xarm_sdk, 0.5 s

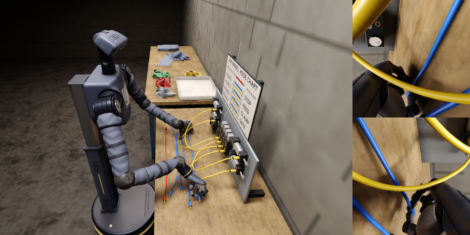R 510 -390 27, 0 -68 -73, 100 0 0, 3, tips 18 34 106, 20 58 108, 6 45 63, -10 43 56, -22 42 51. L 517 269 2, -8 68 -73, -99 -12 0, 1, tips 18 -35 106, 19 -60 107, 6 -44 71, -10 -40 62, -21 -39 56. Base. Camera 320 -1067 989, 7 84 -54, 100 -7 1
right.set_servo_cartesian([510.0, -389.6, 27.2, 179.7, 42.8, 89.6])
right.set_gripper_position(23)
right.move_thumb(18.5, 34.1, 106.1)
right.move_index(19.8, 58.3, 108.0)
right.move_middle(6.4, 45.2, 62.7)
right.move_ring(-10.0, 42.8, 55.7)
right.move_little(-21.9, 42.0, 50.7)
left.set_servo_cartesian([516.7, 268.6, 1.6, -179.7, 42.9, -82.9])
left.set_gripper_position(12)
left.move_thumb(17.5, -35.3, 105.5)
left.move_index(19.1, -59.8, 107.3)
left.move_middle(6.5, -43.5, 70.6)
left.move_ring(-9.9, -40.1, 62.2)
left.move_little(-20.8, -39.3, 56.3)
base.move(0.0, 0.0, 0.0)

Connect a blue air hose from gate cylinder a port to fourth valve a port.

right.set_servo_cartesian([510.4, -389.5, 27.1, 179.9, 42.8, 89.8])
right.set_gripper_position(0)
right.move_thumb(19.9, 44.2, 101.0)
right.move_index(20.5, 47.9, 102.0)
right.move_ring(-10.2, 43.0, 55.6)
right.move_little(-21.4, 41.5, 50.9)
left.set_servo_cartesian([516.2, 266.1, 21.2, -180.0, 42.9, -83.2])
left.set_gripper_position(2)
left.move_thumb(19.4, -52.1, 95.7)
left.move_index(21.6, -42.5, 96.7)
left.move_middle(6.5, -43.6, 64.7)
left.move_ring(-9.8, -40.9, 56.9)
left.move_little(-20.9, -40.1, 52.2)
